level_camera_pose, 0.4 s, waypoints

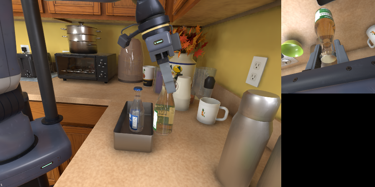R 77 95 332, 35 94 -3, 11 -1 99, 30. Camera 1226, 2 34 94, 100 -5 0
R519524333535594497511499599030

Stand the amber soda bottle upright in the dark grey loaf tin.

R498523346535594499503500600000
